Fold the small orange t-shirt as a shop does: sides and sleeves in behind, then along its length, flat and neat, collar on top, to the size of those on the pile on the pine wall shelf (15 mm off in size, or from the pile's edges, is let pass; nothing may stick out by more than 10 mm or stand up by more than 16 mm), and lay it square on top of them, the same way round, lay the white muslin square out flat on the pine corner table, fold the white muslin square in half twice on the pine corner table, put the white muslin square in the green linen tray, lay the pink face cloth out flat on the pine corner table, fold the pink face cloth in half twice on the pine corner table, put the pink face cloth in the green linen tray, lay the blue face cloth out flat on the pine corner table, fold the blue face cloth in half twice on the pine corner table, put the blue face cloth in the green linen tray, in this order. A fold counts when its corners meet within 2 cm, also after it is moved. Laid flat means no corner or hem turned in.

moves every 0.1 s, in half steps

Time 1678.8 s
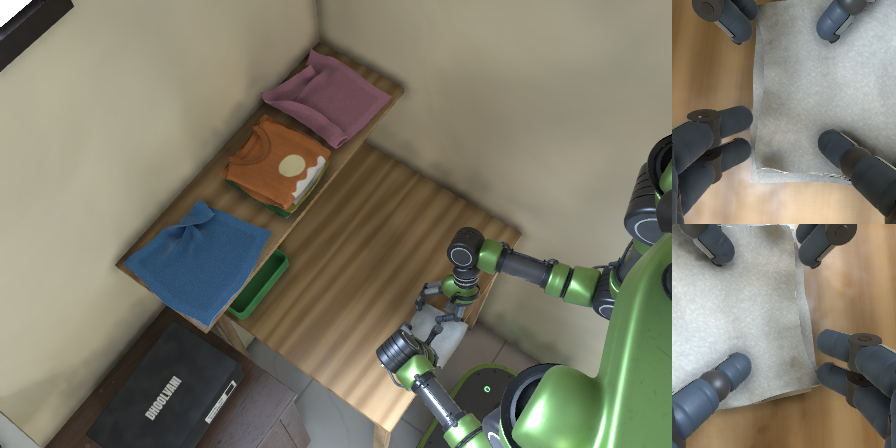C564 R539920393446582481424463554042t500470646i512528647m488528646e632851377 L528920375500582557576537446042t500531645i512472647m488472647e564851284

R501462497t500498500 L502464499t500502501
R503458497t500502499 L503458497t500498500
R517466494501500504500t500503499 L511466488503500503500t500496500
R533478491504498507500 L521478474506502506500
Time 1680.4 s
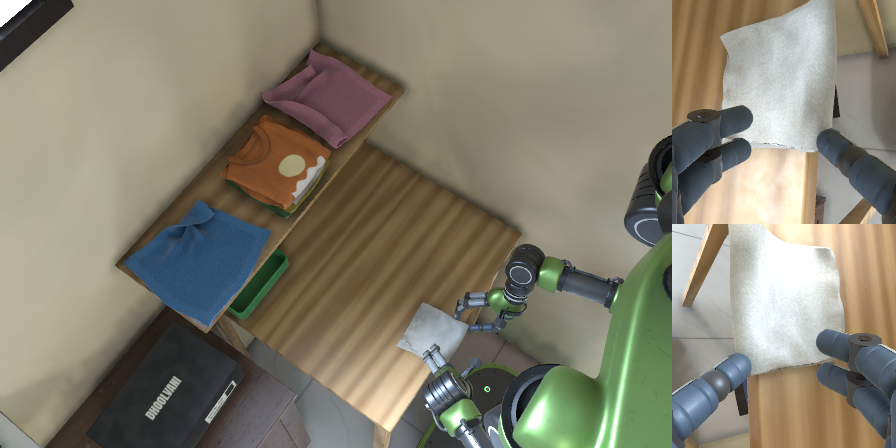C564 R561913384430570488434442547041t500470645i512528647m488528646e662840362 L543914359487570570566559453040t500530646i512472647m488472647e577842255

R533516472510498516500 L535516480511502515500
R528518476508498516500 L530516483511502513500
R519520481507498515500 L521520488510500511500
R513522487506500513500 L515522493510500509500
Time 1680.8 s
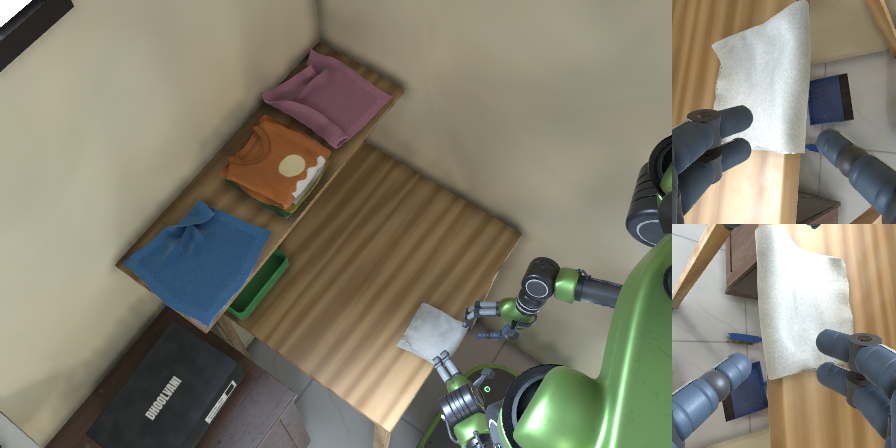C564 R565916380424565491438434543041t500470645i512528647m488528646e670836362 L548916356483565574561566456040t500530646i512472647m488472647e573838247

R504524494506500511500 L506524500509500508500
R497526499506500511500 L501526504509502508500
R494528500505498509500 L498528507507502508500
R492528501505498509500 L496528508507502508500
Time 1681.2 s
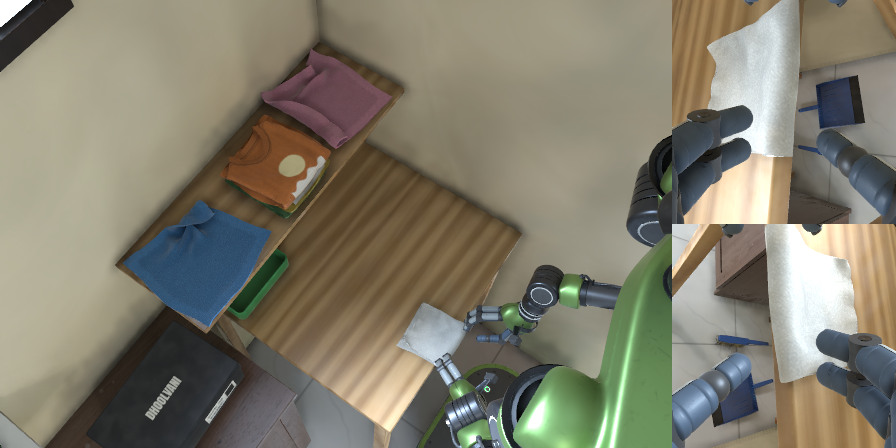C564 R565920379421560492442429541041t500470645i512528647m488528646e672835363 L549920357481560577557571459040t500530646i512472647m488472647e571838246

R492528501505500509500 L497528510507500508500
R492528501505500509500 L496528508507500508500
R490528501505500509500 L497528510506500506500
R492528501504498507500 L496528508506502506500
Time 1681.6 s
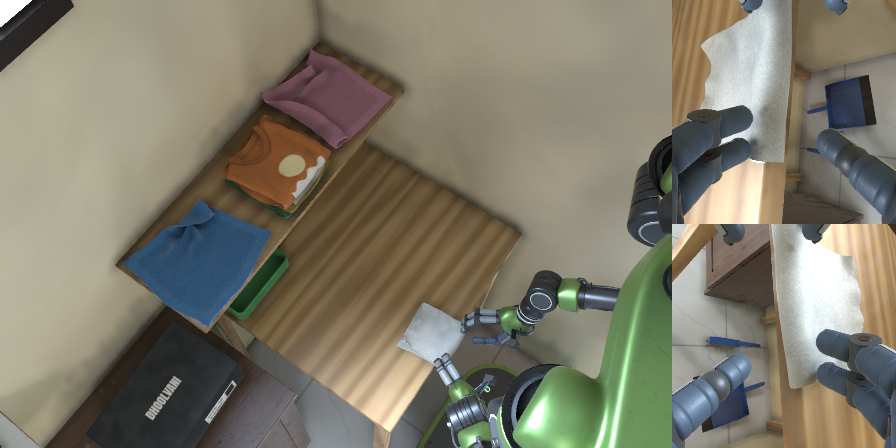C564 R564924380418556494446425538041t500470645i512528647m488528646e671836365 L548925358478556580554575462040t500530646i512472647m488472647e568839247

R494520500 L498520505
R496512501501500504500
L501504502501500502500
hold
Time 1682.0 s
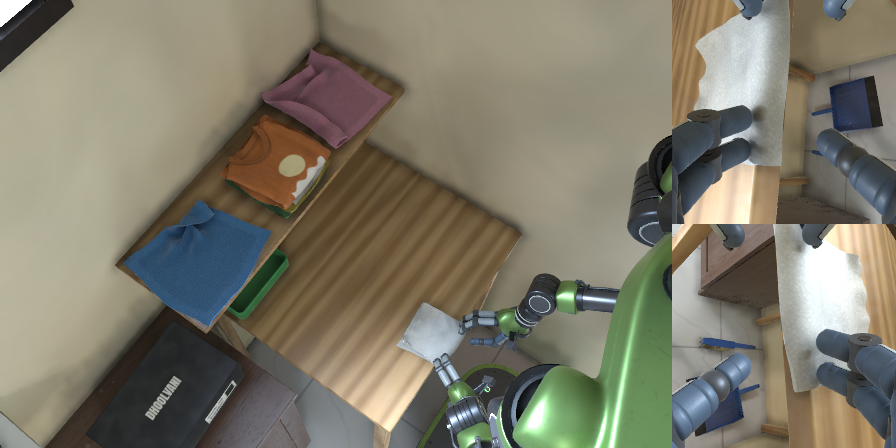C564 R563926380416554494448423537041t500470645i512528647m488528646e670837366 L548927359478554581552577463040t500530646i512472647m488472647e568840248

L500500500
hold
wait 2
L498500501
R498500501 L497502503
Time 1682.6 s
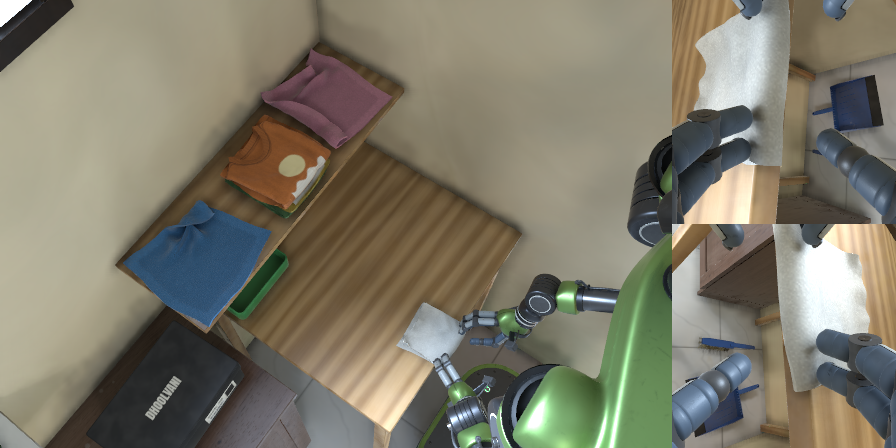C564 R563927380416554494448423537041t500470645i512528647m488528646e670837366 L548927359477554581552577463040t500530646i512472647m488472647e567840248

hold
hold
L500500500
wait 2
R500496500t500498500i500502500m500503500 L500496500t500502500i500497500m500498500
R498490501 L498490501
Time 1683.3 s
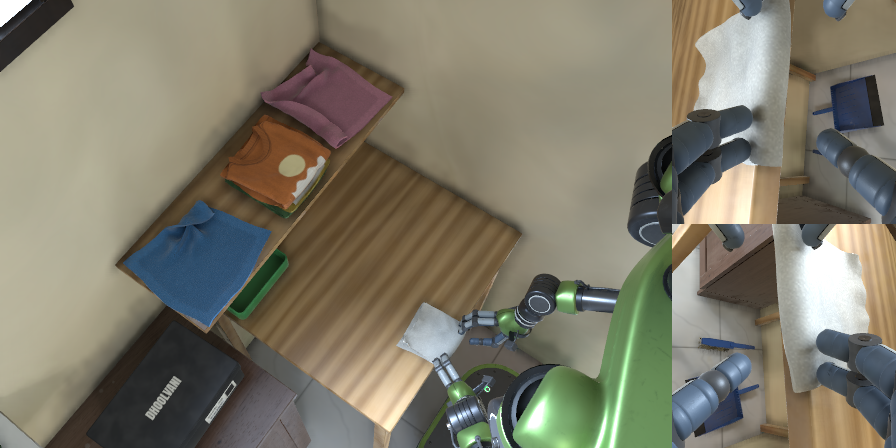C564 R563926380416554494448423537041t500470645i512529647m488528646e670837366 L548927359477554581552577463041t500530646i512472647m488472647e568840248

R499486503 L498486501
R497486503m500501500 L499486503i500499500
R492490507 L492490507
R487496511 L485496511
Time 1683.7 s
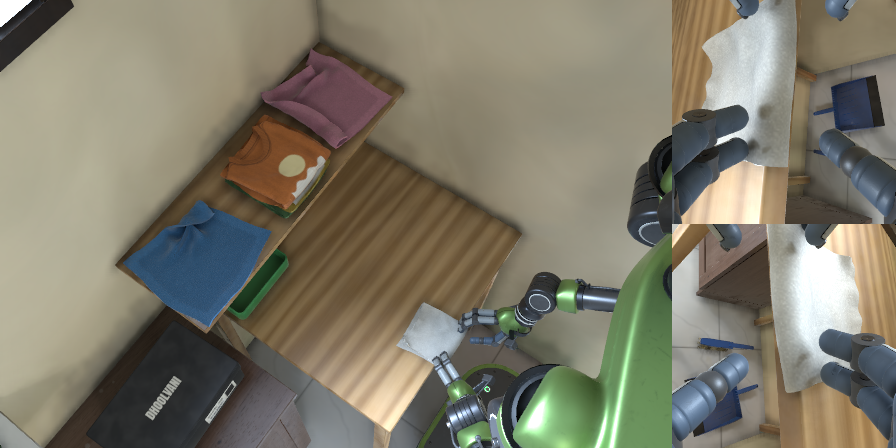C564 R562925380416554494448423537045t500469645i512530647m488531646e670837366 L547925359477554581552577463044t500531646i512470647m488470647e568840248

R479502513 L480500515
R478504516 L478504516
R476506517 L476506517
R476504517 L477504514
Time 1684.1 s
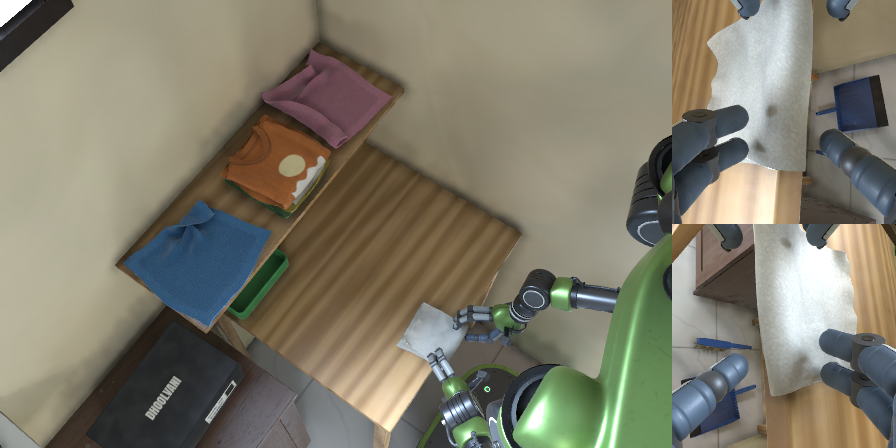C564 R559925382416554494448423537045t500469645i512530647m488531646e666839365 L544926362477554581552577463044t500531646i512470647m488470647e571841251

R483498512 L481498513
R490492508 L488490508
R494486506 L493486504
R495482504 L497484503
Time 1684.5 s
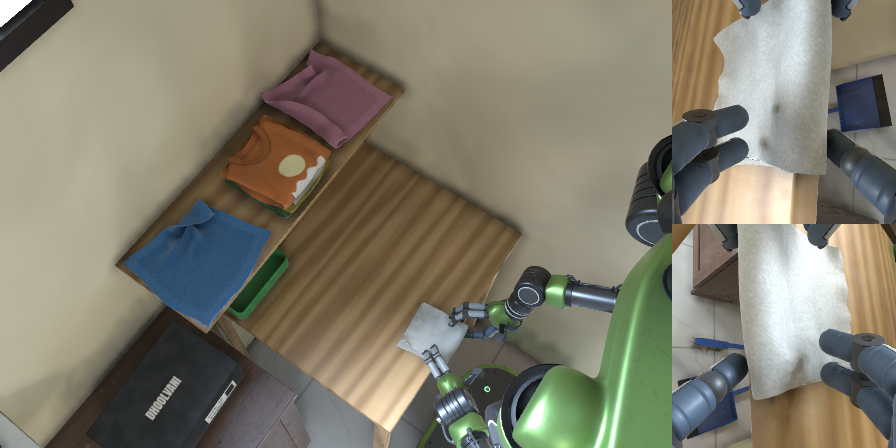C564 R557924384416554494448423537045t500469645i512530647m488531646e664840364 L542925363477554581552577463044t500531646i512470647m488470647e573842253

R495482504 L496482501
R496482501 L497482503
R497482503 L495480504
R496480501 L497478503
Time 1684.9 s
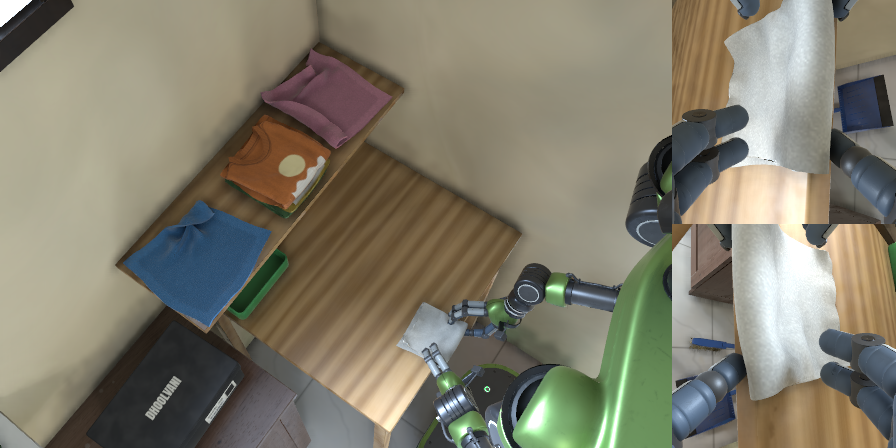C564 R556921384416554494448423537045t500469645i512530647m488531646e665839364 L541922364477554581552577463044t500532646i512470647m488470647e573841253

R496482501 L496478501
R496482501 L498478501
L498484501
hold
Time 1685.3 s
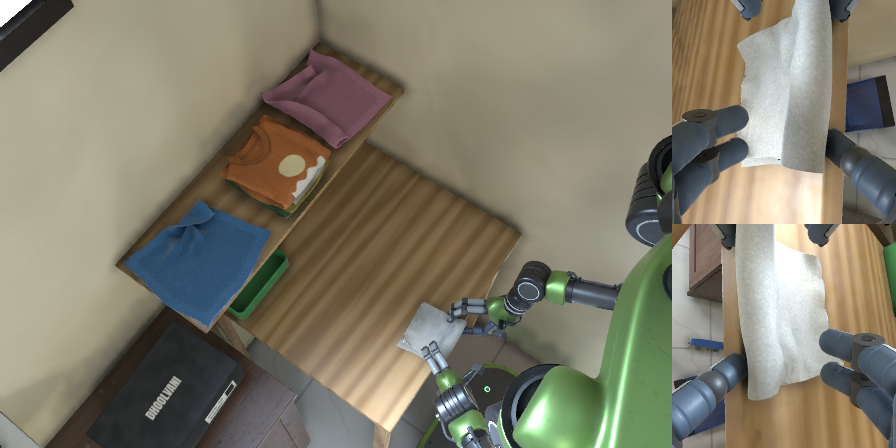C564 R556919385416554494448423537045t500469645i512530647m488531646e665839364 L541919364477554581552577463044t500532646i512470647m488470647e574841252

hold
R500498500
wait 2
R502502499t500504500i500496500m500496500 Lt500495500i500504500m500505500
R504504499t500505500i500495500m500495500 L502504499t500494500i500505500
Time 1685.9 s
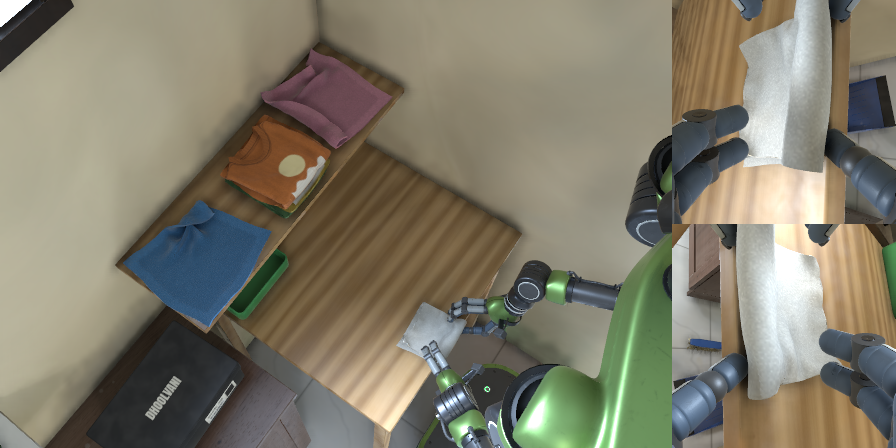C564 R556918385416554494448423537044t500469645i512530647m488530646e665839364 L541918364477554581552577463043t500531646i512470647m488471647e574841252

R506506498t500505500i500495500 L504506499i500505500m500506500
R505506496t500505500i500495500m500495500 L506506498t500494500i500505500m500506500
R503506497t500505500i500495500m500495500 L505506496t500494500i500505500m500506500
R503506497t500505500i500495500m500495500 L505506496t500494500i500505500m500506500
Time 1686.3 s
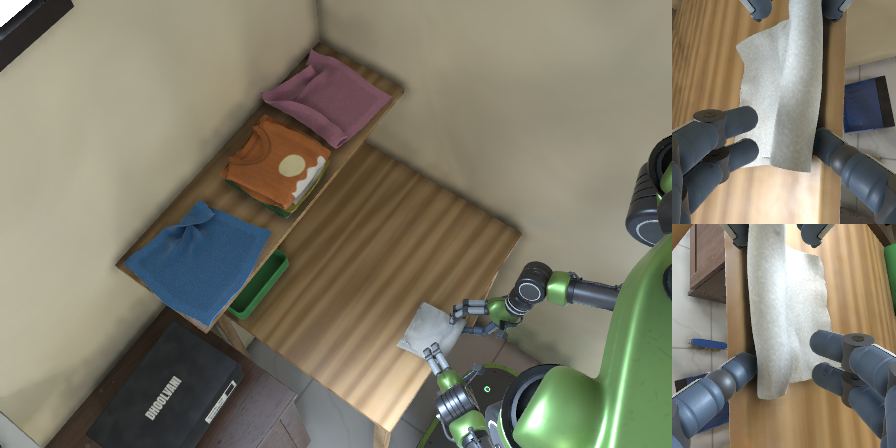C564 R556919384416554494448423537032t500475645i512524647m488524646e666839364 L541919364477554581552577463029t500523646i512476647m488478647e574841252

R503506497t500505500i500495500m500495500 L503506497t500494500i500505500m500506500
R505506496t500505500i500495500m500495500 L503506497t500494500i500505500m500506500
R505506496t500505500i500495500m500495500 L505506496t500494500i500505500m500506500
R506506498t500505500i500495500m500495500 L505506496t500494500i500505500m500506500
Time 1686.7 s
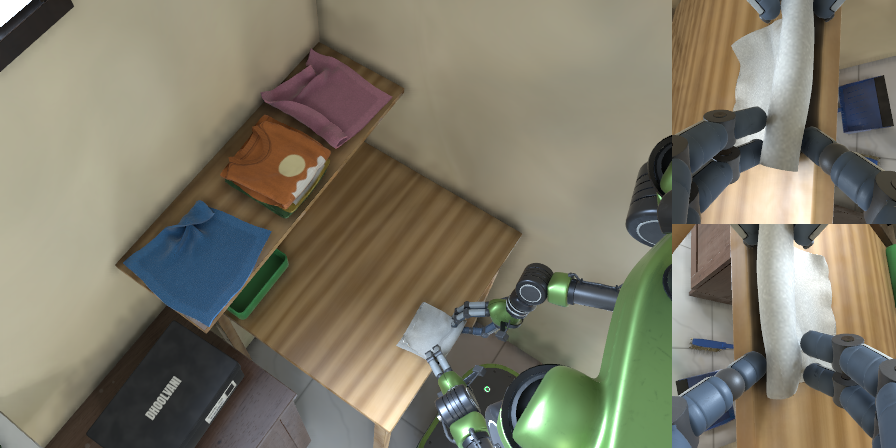C564 R557920384416554494448423537020t500481645i512518647m488519646e666839364 L542920363477554581552577463016t500517646i512482647m488484647e573841251

R504506499t500505500i500495500m500495500 L505506496t500494500i500505500m500506500
R504506499t500505500i500495500m500495500 L505506496t500494500i500505500m500506500
R503506497t500505500i500495500m500495500 L505506496t500494500i500505500m500506500
R505506496t500505500i500494500m500495500 L504506499t500493499i500505500m500506499
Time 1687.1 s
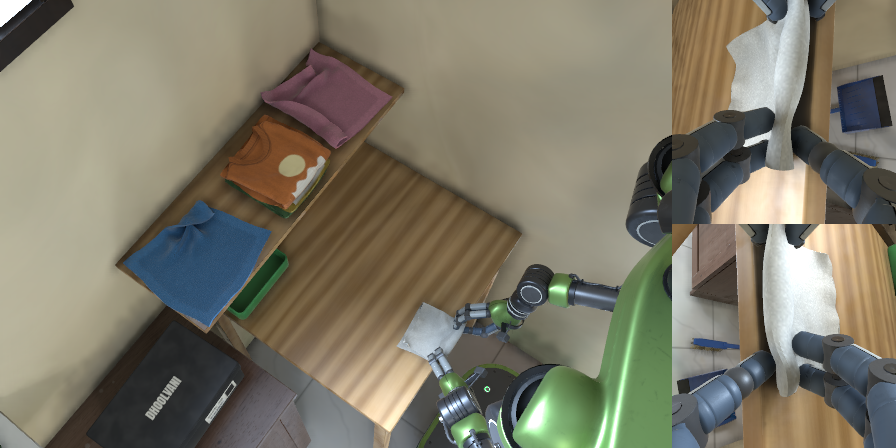C564 R558921383416554494448423537009t500487646i512513647m488513647e666839364 L543921363477554581552577463004t500510646i512487647m488490647e573841251

R505506496t500505500i500494500m500495500 L504506499t500493499i500505500m500506499
R505506496t500505500i500494500m500495500 L504506499t500493499i500506500m500507499
R503506497t500505500i500494500m500495500 L503506497t500498499i500506499
Rt500506500i500493500m500494500 L503506497i500507499m500503499
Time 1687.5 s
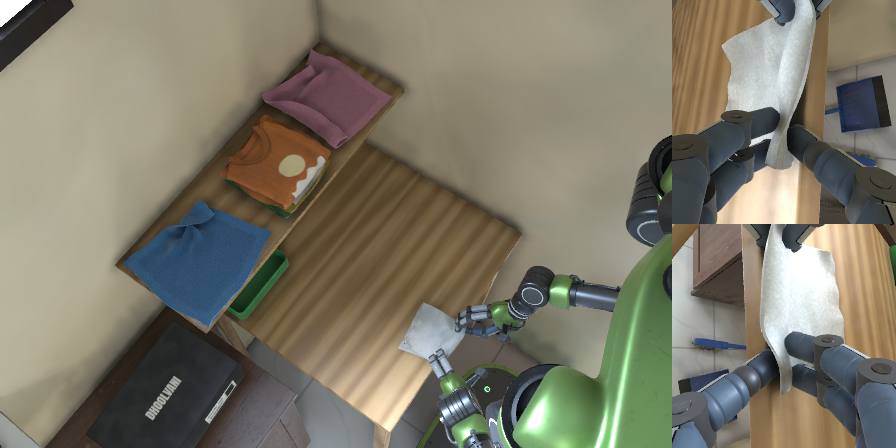C564 R558922383416554494448423537002t500490646i512509648m488509647e667838364 L543922362477554581552577463001t500509647i512490648m488491648e572841251

R502504499t500502499i500492499m500493499 Li500508499
Ri500492498m500492499
Rt500505498i500494497m500495498 Li500508499
Rt500518492i500487493m500488494 Lt500491496i500507496m500508496
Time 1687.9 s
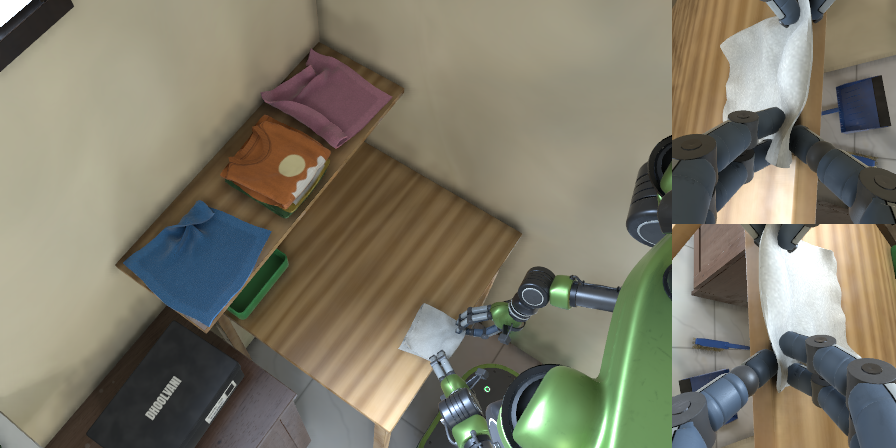C564 R559923383416554494448423537001t500489647i512506648m488508648e667838364 L543922362477554581552577463001t500510647i512493649m488491648e572841250

Rt500529484i500479488m500479488 Lt500483492i500513493m500515494
Rt500536477i500472483m500472484 Lt500481490i500515492m500516493
Rm500472484 Li500515493
hold
Lt500481491i500515493m500515493
Li500516493m500516493
Lt500480490i500516492
Li500517492m500517492
Lt500479489
R500498500 L500498500t500478488i500518491m500518491
R501488502 L500490500
R499478503 L498480501t500477488i500519491m500519491
